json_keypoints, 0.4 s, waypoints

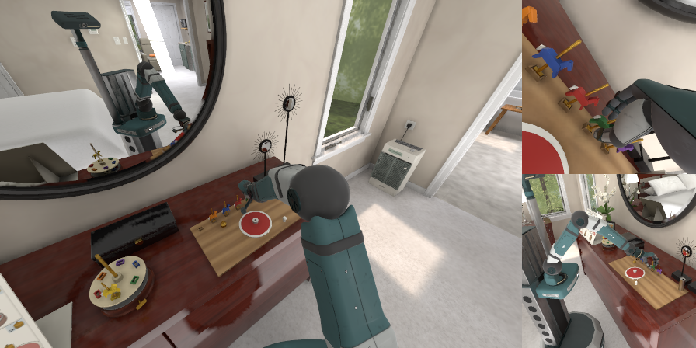R 676 234 54, 37 -10 -93, 76 60 24, 26, tips 15 26 125, 21 67 125, 4 67 126. Base. Camera 27 173 675, 80 0 -60, 0 -100 0
{"arm": {"points": [632.4, 245.6, 164.7, 658.9, 220.5, 48.1, 693.9, 247.8, 59.1], "thumb": [15.2, 26.4, 124.6], "index": [21.0, 67.1, 125.2], "middle": [3.6, 67.3, 125.5]}, "base": [0.0, 0.0, 0.000]}

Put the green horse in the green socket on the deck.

{"arm": {"points": [632.9, 245.3, 165.1, 665.8, 225.8, 50.5, 687.1, 242.5, 57.2], "thumb": [15.3, 36.5, 124.7], "index": [21.0, 59.4, 125.3], "middle": [3.7, 56.5, 125.6]}, "base": [0.9, 0.0, 0.001]}
